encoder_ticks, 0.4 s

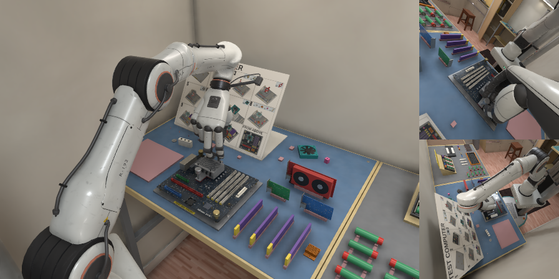R joints -26 44 62 -58 141 120, 570 216 76, 1 1 -100, -86 -51 -1, 16, tips 14 47 175, 35 82 177, 7 87 178, -15 61 79, -31 60 72. Torso joints 406. Base. Camera 65 -424 667, 49 67 -56, 79 -61 -4
1751,2553,2758,1393,3654,3417,16,14,47,175,35,82,177,7,87,178,-15,61,79,-31,60,72,406,0,0,2048

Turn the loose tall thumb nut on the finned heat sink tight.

1654,2417,2979,1332,3328,3200,15,14,48,175,35,81,176,7,87,178,-14,61,79,-32,60,72,406,0,0,2048
